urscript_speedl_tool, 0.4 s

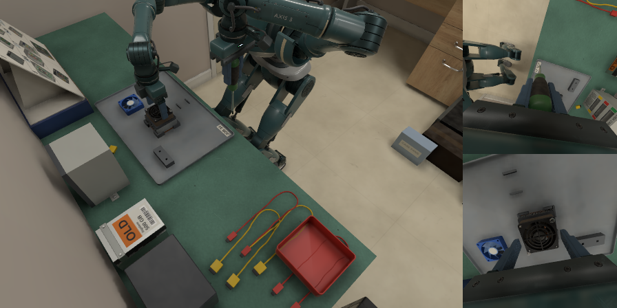R -254 692 677, 0 100 -1, 65 0 -76, 79. L -1 510 615, -2 100 1, -71 -1 -71, 29. Base. Camera 778, -1 82 58, 100 1 0

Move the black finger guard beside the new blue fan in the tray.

speedl(in_tool([-0.001, -0.001, 0.012, 0.00, 0.00, 0.00]), a=5) # right
rq_move(71) # right
speedl(in_tool([0.000, 0.000, 0.000, 0.00, 0.00, 0.00]), a=5) # left
rq_move(254) # left
set_base([0.000, 0.000, 0.000])
